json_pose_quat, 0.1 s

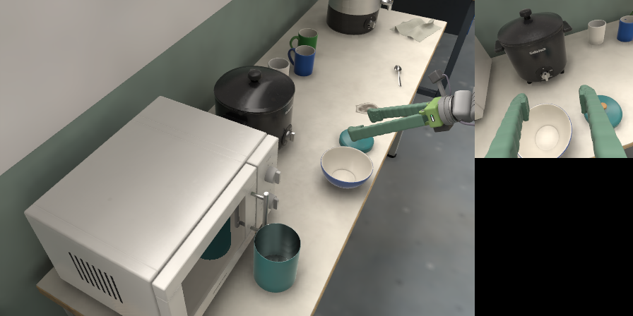R 781 6 187, 65 49 -59, 57 -82 -6, 93. Camera -12 581 949, 70 -18 -69, -27 -96 -1
{"arm": {"position": [0.781, 0.006, 0.187], "rotation": [0.160, -0.855, -0.251, -0.424], "gripper": 0.093}}

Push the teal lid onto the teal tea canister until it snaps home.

{"arm": {"position": [0.810, -0.027, 0.158], "rotation": [0.106, -0.886, -0.192, -0.409], "gripper": 0.089}}
